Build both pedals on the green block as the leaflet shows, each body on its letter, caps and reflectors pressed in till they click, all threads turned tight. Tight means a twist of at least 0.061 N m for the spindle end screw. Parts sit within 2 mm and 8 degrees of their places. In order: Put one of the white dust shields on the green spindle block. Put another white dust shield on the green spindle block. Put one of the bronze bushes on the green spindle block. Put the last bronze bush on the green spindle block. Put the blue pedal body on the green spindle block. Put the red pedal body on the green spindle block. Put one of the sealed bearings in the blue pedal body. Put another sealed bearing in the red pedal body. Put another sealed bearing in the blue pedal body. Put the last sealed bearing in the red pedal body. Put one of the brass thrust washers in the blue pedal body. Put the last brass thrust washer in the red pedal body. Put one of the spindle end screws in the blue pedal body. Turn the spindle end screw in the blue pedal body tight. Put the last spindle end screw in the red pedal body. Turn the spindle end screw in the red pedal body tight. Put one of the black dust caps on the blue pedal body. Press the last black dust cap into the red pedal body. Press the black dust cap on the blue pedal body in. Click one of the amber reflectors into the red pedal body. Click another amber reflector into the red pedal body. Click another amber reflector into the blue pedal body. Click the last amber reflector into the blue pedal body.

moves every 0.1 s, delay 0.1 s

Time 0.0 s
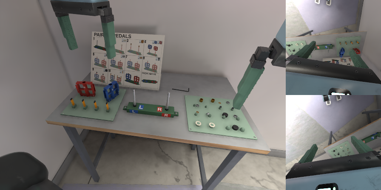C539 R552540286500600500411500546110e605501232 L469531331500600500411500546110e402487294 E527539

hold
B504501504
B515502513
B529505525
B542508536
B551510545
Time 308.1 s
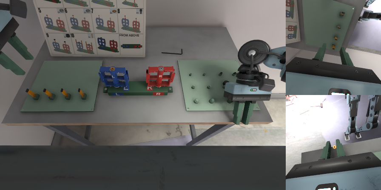C560 R579609286500571429400500499018e628541273 L419571315499600500500500400045e365530262 E500560

hold
R500502500
R500502500
R500502500
R500502500
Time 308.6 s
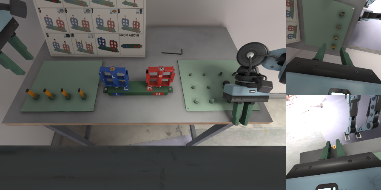C560 R579611286500570429400500499018e628542273 L419571315499600500500500400045e365530262 E500560

R500502500
R500502500
R500500500
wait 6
R500500500501500500491
hold
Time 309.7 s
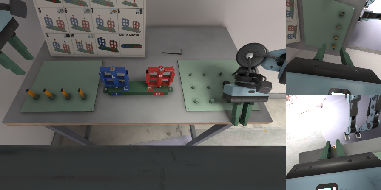C560 R579611286500571429400500499018e627542273 L419571315499600500500500400045e365530262 E500560

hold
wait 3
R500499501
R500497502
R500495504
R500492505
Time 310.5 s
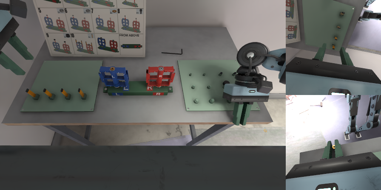C560 R579611286500571430400500499011e628542273 L419571315499600500500500400045e365530262 E500560

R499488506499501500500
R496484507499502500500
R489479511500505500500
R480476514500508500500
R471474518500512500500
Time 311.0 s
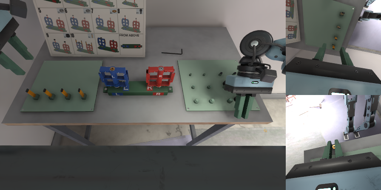C560 R577603290498571429400500503011e626539274 L419571315499600500500500400045e365529262 E500560

R464474521500516500500e487489514
R461474523500518500500e486488514
R461474523499517500500e485490514
R460475523499517500500e484491514
R459478524500518500500
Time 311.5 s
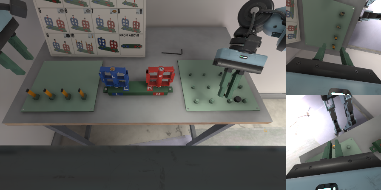C560 R558589302478571433405500531011e619534281 L419571315499600500500500400045e365530262 E500560

R458479525500518501500
R458481526500517501500
R458484527500517500500e479491514
R458488527500518500500
R459493525500517500500
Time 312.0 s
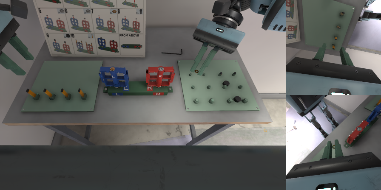C560 R535579316458571443420501560011e609530289 L419572315499600500500500400045e365530263 E500560

R463498521500514501500
R472501514501510501500
R482504506501506500500
R491503500500503500500
R496502498
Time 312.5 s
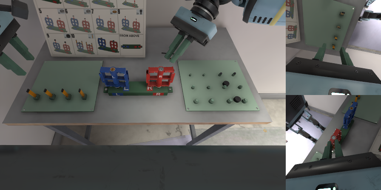C560 R518578325446571454435501576011e601530294 L419572315499600500500500400045e365530263 E500560

R498502499
hold
hold
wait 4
R499500499
R498500498
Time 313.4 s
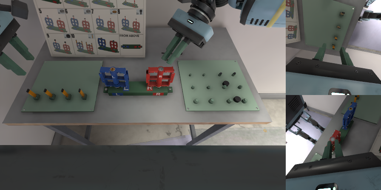C560 R517578325446570454436501577011e600531295 L419572315499600500500500400045e365530263 E500560

R497500497
R497501496
R496501496
R496501496
R496500496
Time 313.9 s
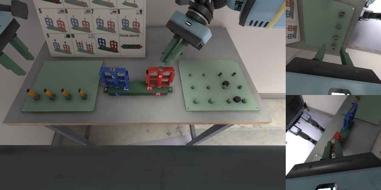C560 R515579323446570454436501577011e600531295 L419572315499600500500500400045e365530263 E500560

R496500496e498496501
R496500496
R496501496
R496501497
R496501497
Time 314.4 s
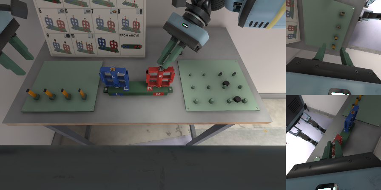C560 R513579321446570454436501577011e600530295 L419572315499600500500500400045e365530263 E500560

R496501496
R497501497
R498501498
R499502499
R500503500
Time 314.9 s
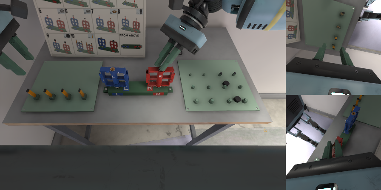C560 R511579319446570454436500577011e600530295 L419572315499600500500500400045e365530263 E500560

R500503500
R500503500
R500503500
R500502500
R500500500
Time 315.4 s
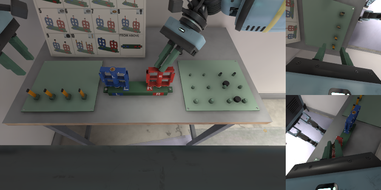C560 R511581319446570454436500577011e600531295 L419572315499600500500500400045e365530263 E500560

hold
hold
hold
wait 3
R500499500500500500506
hold
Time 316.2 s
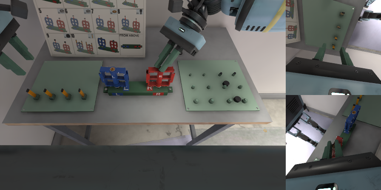C560 R511580319446570454436501577011e600531295 L419572315499600500500500400045e365530263 E500560

hold
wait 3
R500497500
R501494501
R507491502502500498500
R516491504504500496500
